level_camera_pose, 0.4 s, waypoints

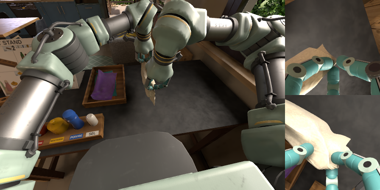R 45 303 318, -10 97 23, 15 24 -96, 21, tips 0 -39 147, 8 2 145, -8 3 146. L 6 302 535, 1 92 39, -19 -38 91, 6, tips 0 15 147, 8 -4 146, -8 -3 146. Base. Head -10 48. Camera 479, 0 75 66, 100 0 0
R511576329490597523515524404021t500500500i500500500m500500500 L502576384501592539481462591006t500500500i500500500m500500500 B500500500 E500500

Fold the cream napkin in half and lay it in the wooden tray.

R505575335489596526514527405006i497500499m504499498 L496575390503590544480458588000t500499500i495501498m503501499
